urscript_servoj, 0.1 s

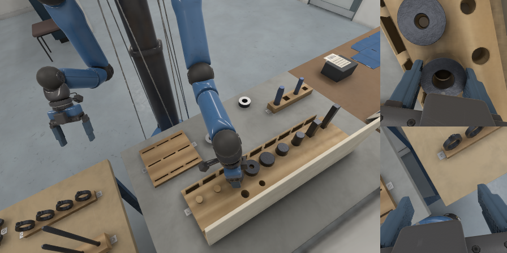R joints 11 -12 142 6 -100 -9, 416 -261 205, 50 0 -87, 0 -100 0, 94. L joints 2 29 71 -10 -97 76, 611 276 79, 2 17 -99, 99 -17 0, 58. Torso joints 781. Base. Camera 886 148 760, -62 0 -79, 15 98 -11
servoj([0.2003, -0.2074, 2.4757, 0.1014, -1.7531, -0.1547]) # right
rq_move(0) # right
servoj([0.0424, 0.4993, 1.2350, -0.1703, -1.6994, 1.3302]) # left
rq_move(97) # left
set_torso([0.781])
set_base([0.000, 0.000, 0.0000])

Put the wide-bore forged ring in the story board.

servoj([0.2023, -0.2084, 2.4760, 0.1027, -1.7523, -0.1561]) # right
servoj([0.0414, 0.4956, 1.2234, -0.1707, -1.6826, 1.3339]) # left
rq_move(124) # left
set_base([0.000, 0.000, -0.0001])
